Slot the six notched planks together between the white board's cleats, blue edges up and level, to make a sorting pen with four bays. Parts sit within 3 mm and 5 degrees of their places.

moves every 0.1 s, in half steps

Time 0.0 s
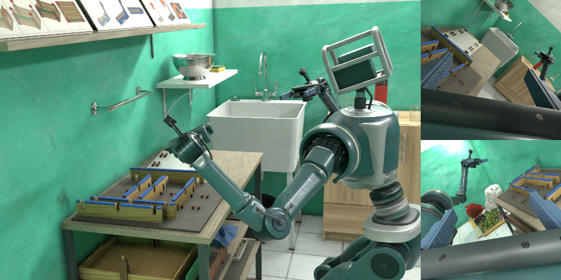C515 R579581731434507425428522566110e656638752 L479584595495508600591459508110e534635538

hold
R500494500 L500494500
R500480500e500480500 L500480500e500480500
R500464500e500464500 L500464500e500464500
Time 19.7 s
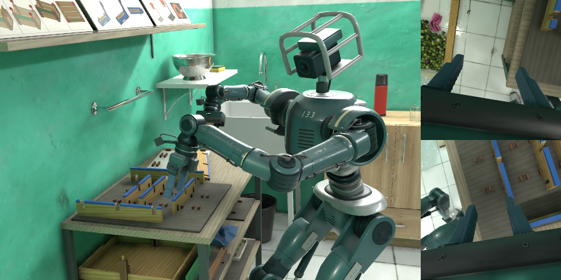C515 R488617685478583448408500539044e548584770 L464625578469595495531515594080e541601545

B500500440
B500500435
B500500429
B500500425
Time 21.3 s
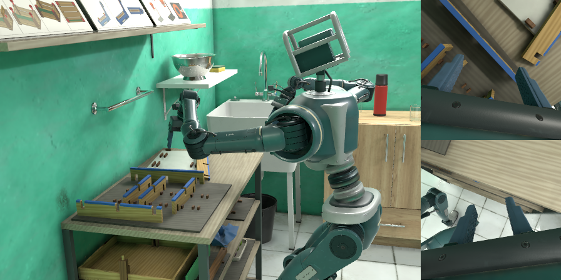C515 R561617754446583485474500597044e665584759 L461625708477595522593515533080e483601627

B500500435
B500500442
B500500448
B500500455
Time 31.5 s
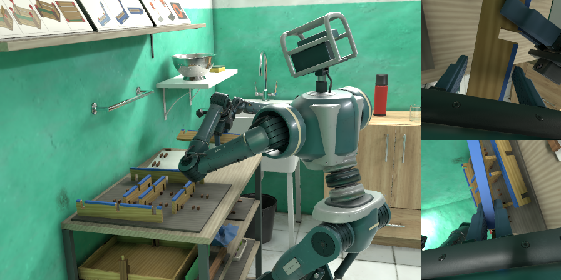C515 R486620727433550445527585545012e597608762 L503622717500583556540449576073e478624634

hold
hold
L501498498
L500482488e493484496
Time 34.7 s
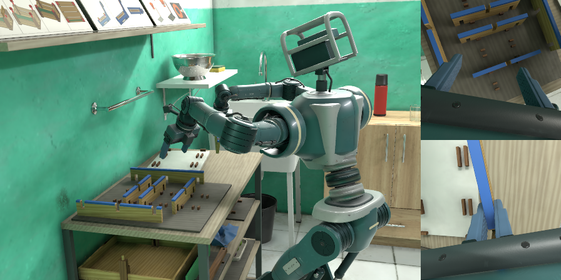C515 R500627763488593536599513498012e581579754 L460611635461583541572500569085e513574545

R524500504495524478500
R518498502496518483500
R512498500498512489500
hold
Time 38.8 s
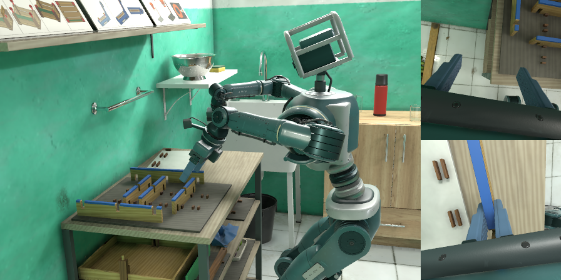C515 R505627764505594534599500484012e572578772 L478611577447583520535500594085e564574520

R536500528500510500500 B500500523
R536500526500508500500 B500500522
R534498525501508498500 B500500520
R534498525501508498500 B500500519
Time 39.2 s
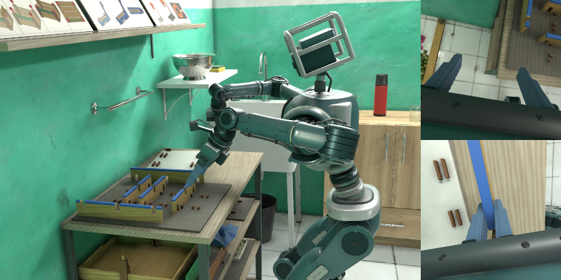C515 R504627764506594534599500484012e570579774 L482611569446583516529500596085e573574518

R531500522500508500500 B500500518
R529500521500506500500 B500500517
R526498519500506500500 B500500516
R524498518500506500500e523496508 B500500515
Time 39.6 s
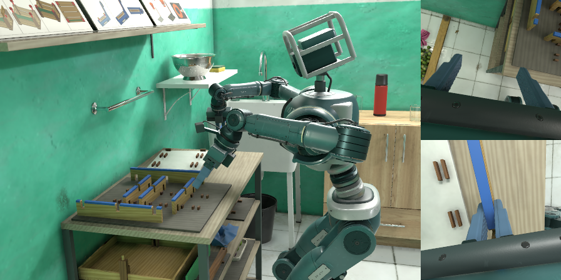C515 R505627764506594534599500484012e570580775 L486611564446583514524500597085e579574517

R522500517500506500500 B500500514
R521500516500504500500 B500500513
R517500514500504500500 B500500511
R516498513500504500500 B500500509
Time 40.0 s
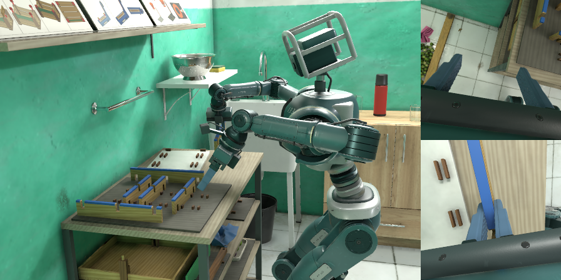C515 R504627764505594534599500484012e569580776 L489611560445583512521500598085e584574516

R513498509500504500500 B500500508
R512500508 B500500507
R508500505 B500500505
R505500503 B500500503
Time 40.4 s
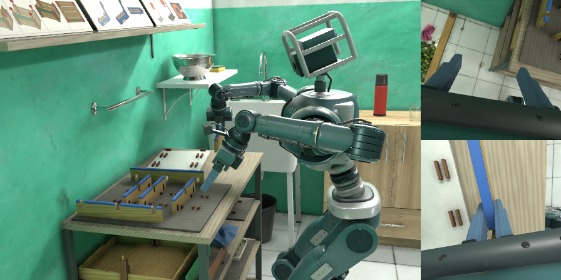C515 R504627764505594534599500484012e569580776 L491611558445583510519500598085e586574516

R503498502500502500500
hold
hold
hold
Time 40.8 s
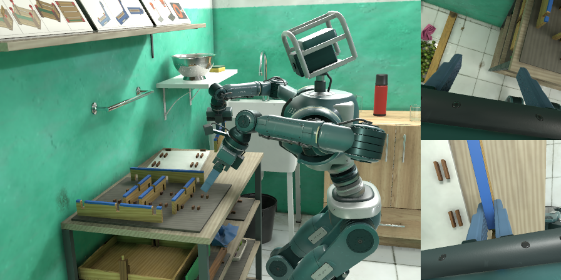C515 R504627764505594534599500484012e569580777 L491611557445583510519500598085e587574516

R485504512
R470508524
R452512538
R439514546
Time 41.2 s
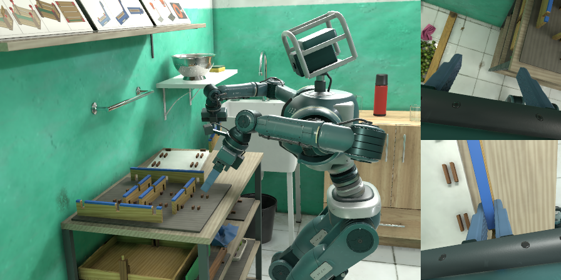C515 R497629770506594534599500483012e566581775 L491611557445583510519500598085e587574516

R429516554
R424520558
R427532558
R436546551
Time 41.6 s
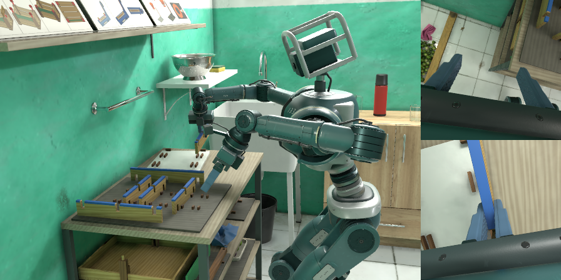C515 R482634782506594534599500483012e555582770 L491611557445583510519500598085e587574516

R456558536
R474562519
R488554507
R496540502
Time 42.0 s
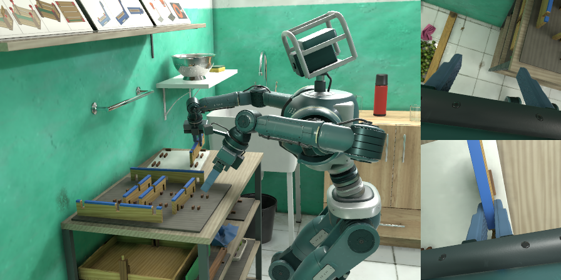C515 R477646785506594534599500484012e549587767 L491611557445583510519500598085e587574516

R500520500
R501506498498500499500
R501500498
hold
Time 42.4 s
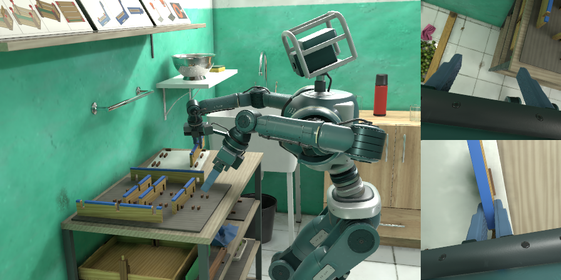C515 R477648785506594534599500484012e549589766 L491611557445583510519500598085e587574516

hold
hold
hold
R499498497
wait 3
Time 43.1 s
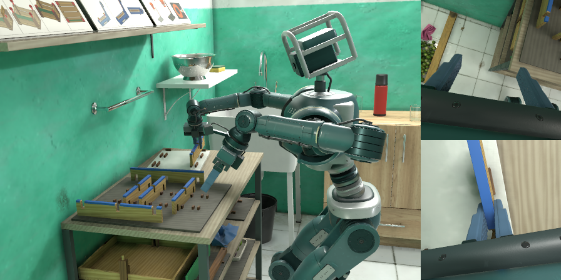C515 R477647785506594534599500484012e549588766 L491611557445583510519500598085e587574516

R499502502503500499500
R495506504504500500500
R494510506504502500500
R495510504506502499500
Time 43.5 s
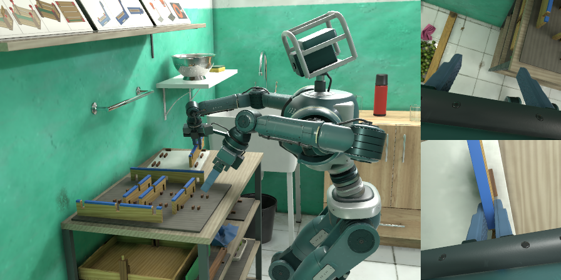C515 R476649786506593536598500483012e548589766 L491611557445583510519500598085e587574516

R496512502
R498514499
R500512496
R500510493
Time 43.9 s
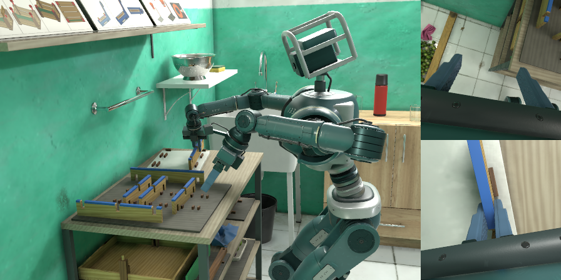C515 R476651786507592538598500483012e547590765 L491611557445583510519500598085e587574516

R499512494497500501500
R499516497494500501500
R501516503493500503500
R502514504
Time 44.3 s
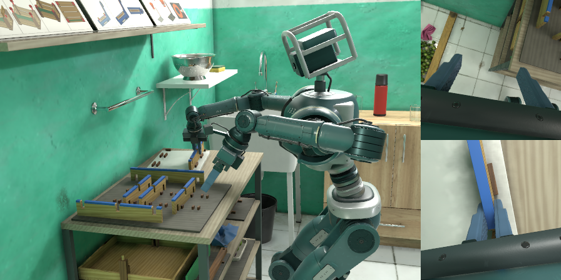C515 R476655785505594534599501483012e547592765 L491611557445583510519500598085e587574516

R501508503497500501500
hold
hold
hold
R502500501503500499517
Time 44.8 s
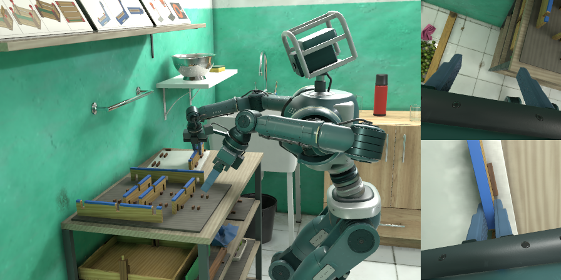C515 R476655785505594533598500483012e547592765 L491611557445583510519500598085e587574516

hold
hold
hold
hold
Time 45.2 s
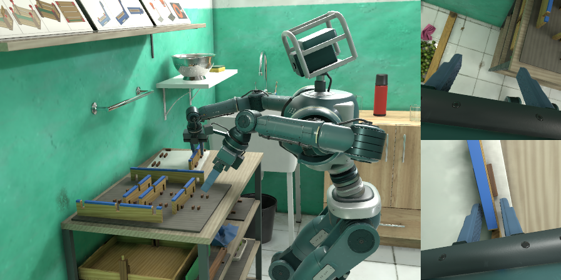C515 R476655786506594534598500483029e547592765 L491611557445583510519500598085e587574516

hold
R498488496
R496468488e499478502
R495442478
R494418472
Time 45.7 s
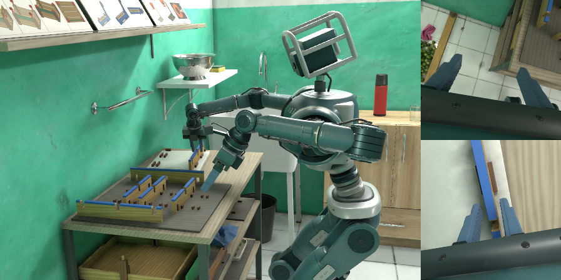C515 R476649783506594534599500483029e547588765 L491611557445583510519500598085e587574516

R487416465500496500512
R476428460504486500500
R466456461508476498500
R457486463510468499500
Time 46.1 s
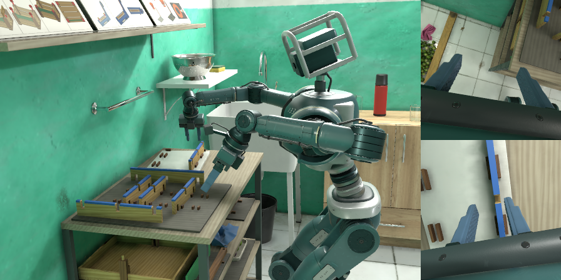C515 R471634776502593537600501492041e544582763 L491611557445583510519500598085e587574516

R452508467512464500500
R451514468513462501500
R452512467513462501500
R451512466512462503500
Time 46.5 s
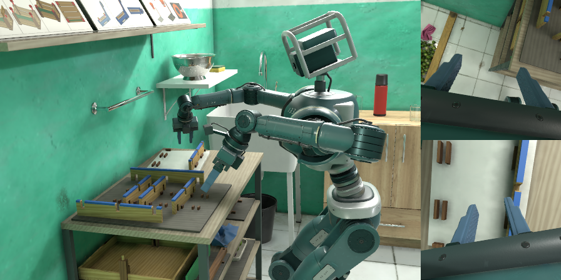C515 R463636770493590544599500515041e539583758 L491611557445583510519500598085e587574516

R452512467511464502500
R456510469509466504500
R465514480508474503500
R476522496505484503500
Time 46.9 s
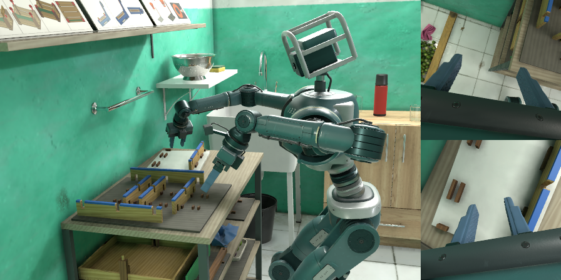C515 R452638763479585548591500541041e536584755 L491611557445583510519500598085e587574516

R487522506503492502500
R494512506
hold
hold
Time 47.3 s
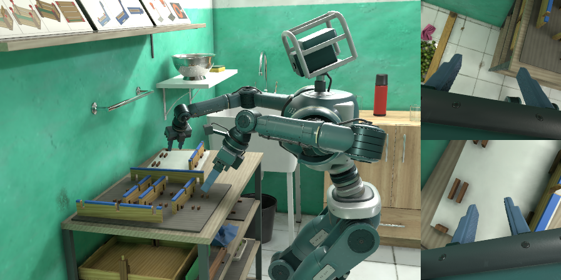C515 R450641764476584548590500544041e536586755 L491611557445583510519500598085e587574516

hold
B500500503
B500500510
B500499521
B499499533
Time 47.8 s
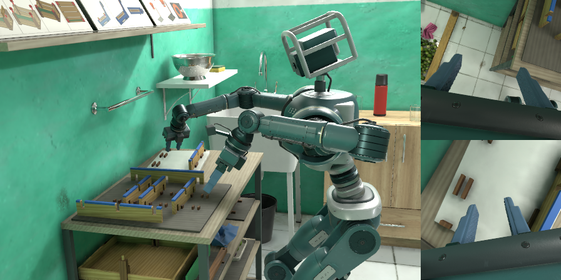C515 R447641760475584547588500547041e533586753 L494611555445583509516500599085e590574516

B499499544
B499499554
B499498562
B499498569
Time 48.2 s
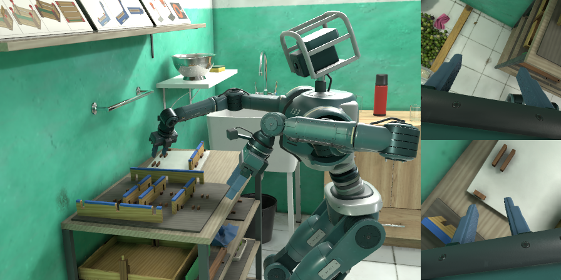C515 R432641737468584543581500559041e518586743 L509611541444583500501500600085e610574517

B499498575
B499498579
B499497582
B499497582
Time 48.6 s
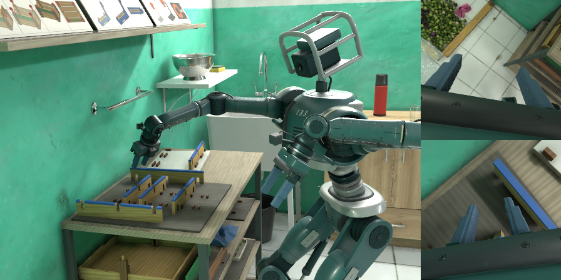C515 R416641698459584535565500576041e498586724 L535611525445583488478500598085e639574525

R500500500 B499497581
B499498578
B499498574
B499498568
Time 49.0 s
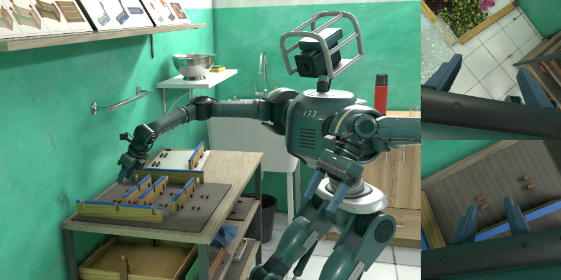C515 R409641657453584525546500589041e483586700 L564611515449583476457500590085e666574539

B499498561
R500500500 B500499552
B500499542
B500499531
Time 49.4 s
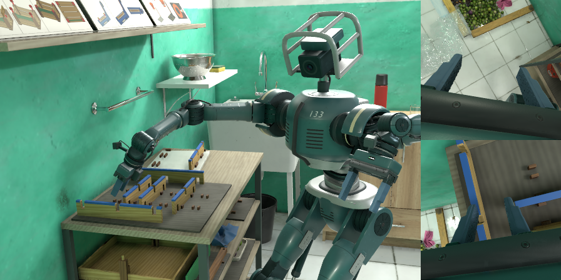C515 R410641628449584517532500595041e476586682 L585611512454583468443500582085e682574551

B499499519
B500500508
hold
hold
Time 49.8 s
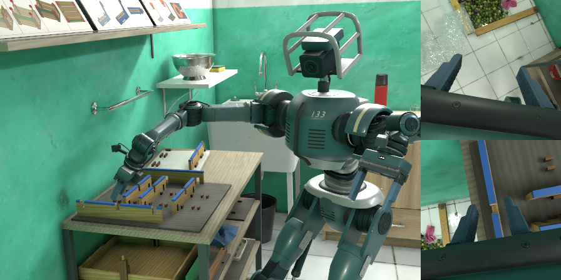C515 R411641622449584515528500596041e475586678 L590611512455583466440500580085e685574554

hold
hold
hold
R488518504
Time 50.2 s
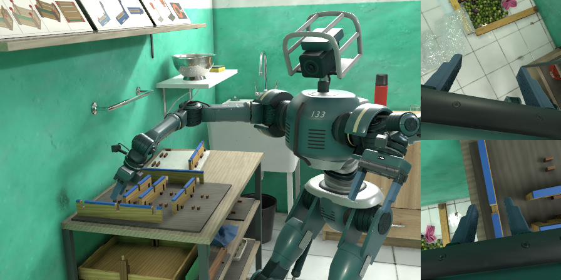C515 R411641622449584515528500596041e475586678 L590611512455583466440500580085e685574554

R476536508
R469550511
R470550509
R476544508
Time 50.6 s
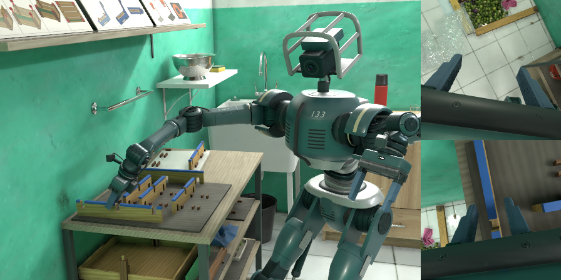C515 R404651624449585515529500596041e475591676 L590611512455583466440500580085e685574554

R481534507500500500500
R490518505
hold
hold
R500498500500500500460
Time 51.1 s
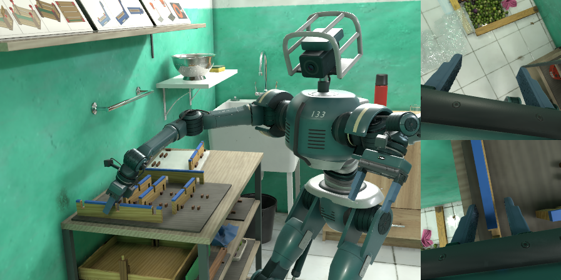C515 R403655625449585515529500596041e476594674 L590611512455583466440500580085e685574554

hold
hold
hold
hold
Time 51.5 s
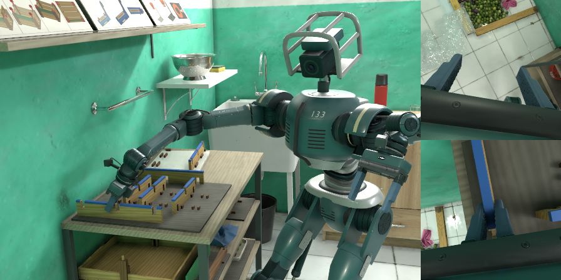C515 R402654625449585515529500596012e476594674 L590611512455583466440500580085e685574554

hold
hold
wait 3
R500482500
R498460499
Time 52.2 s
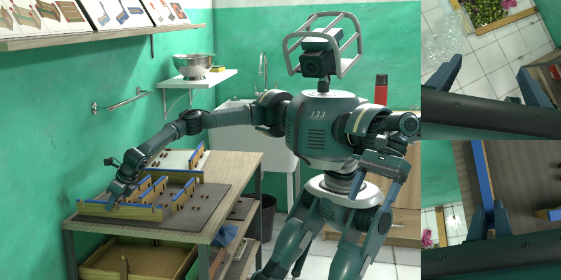C515 R402652625449585516529500596012e476593674 L590611512455583466440500580085e685574554

R498434499
R500418500
R503402507
R507398519500502500500
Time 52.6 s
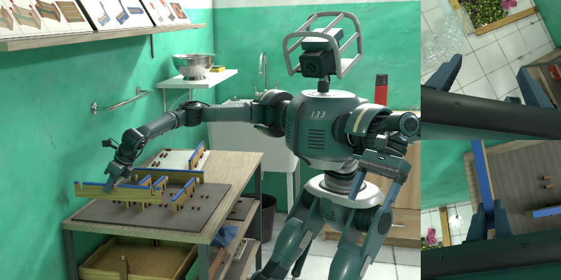C515 R403635626449585515528500596012e475586677 L590611512455583466440500580085e685574554

R521424552500510500500
R533458586500518500500
R540486607500520500500
R541496613500520500500
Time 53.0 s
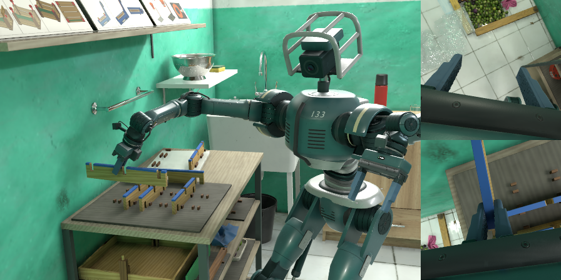C515 R410627643450584520539501592012e475580693 L590611512455583467440500580085e685574554

R541500613501520498500e519492600
R540500612501520498500
R539500613501520498500
R538500615501520498500
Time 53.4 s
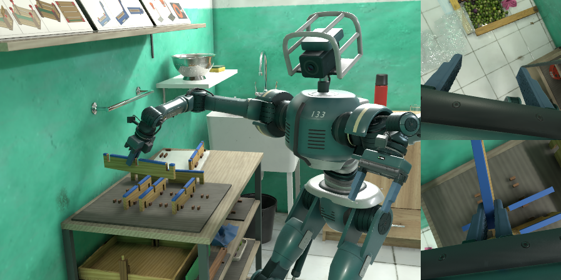C515 R418627666454585527551500586012e480580714 L590611512455583467440500580085e685574554

R536500617501520498500
R535500615500520500500
R533498614502520501500
R531498613502520501500
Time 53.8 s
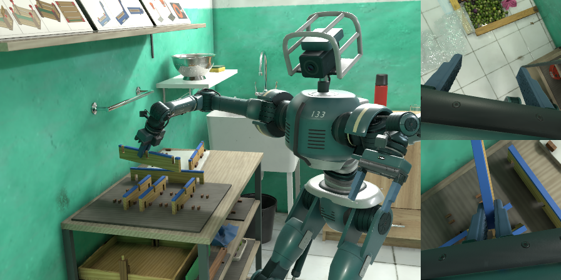C515 R425627687457584533561501579012e489584732 L590611512455583467440500580085e685574554

R530498615501522498500
R530498615501526498500
R530498615500532500500
R528498616502536501500
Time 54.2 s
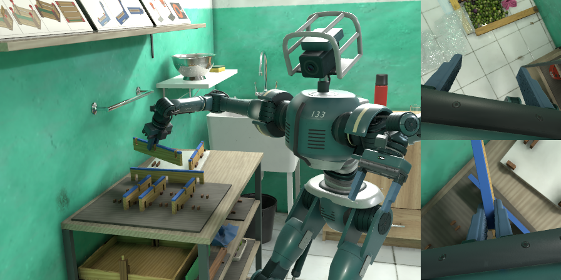C515 R432627714466585541577501564012e501588745 L590611512455583467440500580085e685574554

R527498617500538500500
R527498617500540500500
R527498617502540501500
R523498615503538499500e536518521
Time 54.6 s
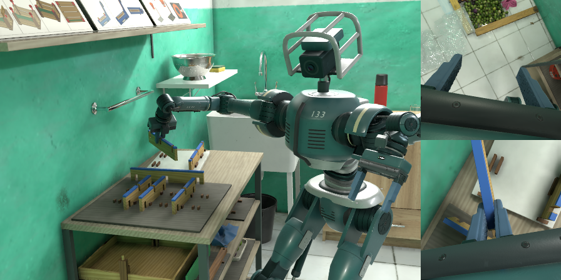C515 R437627739479585549592500540012e510592752 L590611512455583466440500580085e685574554

R523498615503538499500e528518516
R521498614500538500500e525514514
R520498616500538500500e520508510
R520498616502538501500e515508507
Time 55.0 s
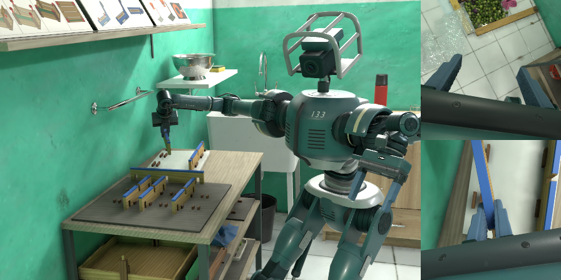C515 R442627763494585552599500513012e516595755 L590611512455583466440500580085e685574554

R519496615502538501500
R515502612502536501500
R511522597502532501500
R505546580502526501500
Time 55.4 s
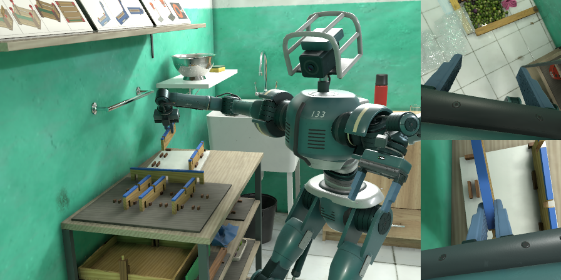C515 R445629783506585553599500490012e516595755 L590611512455583466440500580085e685574554

R495574549502514501500
R480588520500504500500
R455570507
R438542507
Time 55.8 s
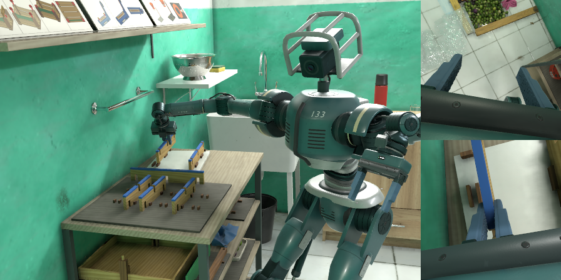C515 R439645790510585553599499483012e510593752 L590611512455583466440500580085e685574554

R439518506
R452506505
R473500501
R488500500
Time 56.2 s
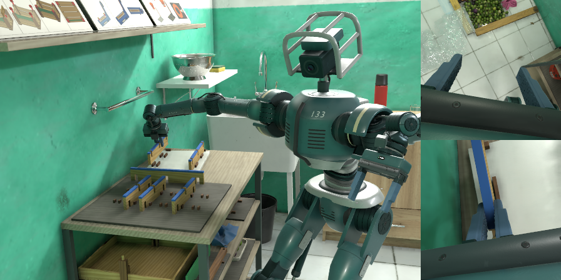C515 R431646791509585553599500483012e498590742 L590611512455583466440500580085e685574554

hold
hold
R502506504
R505514508503500499500
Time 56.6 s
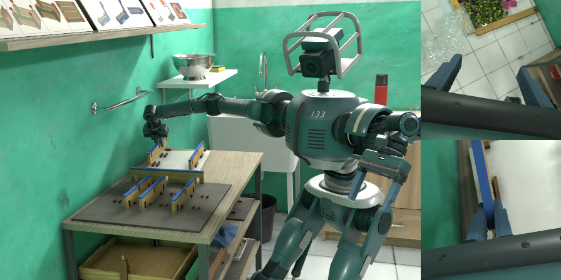C515 R431647792509584553599500483012e498590742 L590611512455583466440500580085e685574554

R505518510506500499500
R505518508
R504516505
R502516501
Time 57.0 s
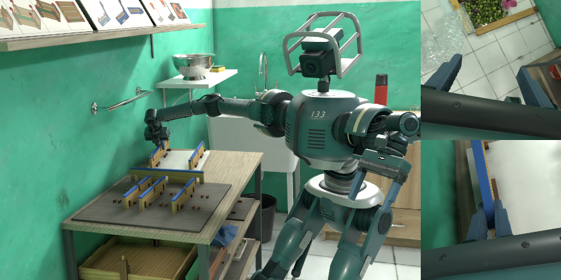C515 R432651793509583555599500483012e498590742 L590611512455583466440500580085e685574554

R499514494
R498512492501500498500
R499512494498500499500
R500514500494500501500
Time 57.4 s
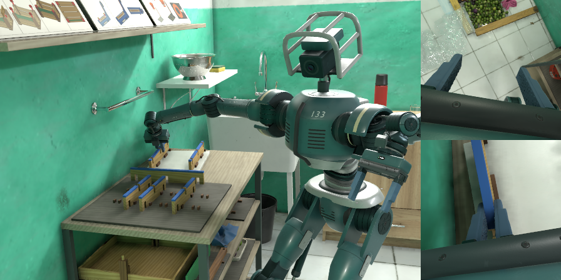C515 R432654792509584554599500483012e497591741 L590611512455583466440500580085e685574554

R501516503494500501500
R501514503496500500500
R501510503
hold
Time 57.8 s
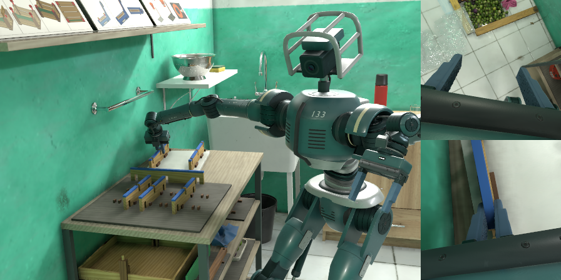C515 R432656793509585551599500483012e496592740 L590612512455583467440500580085e685574554

hold
R501508503500500500517
hold
hold
R500500500
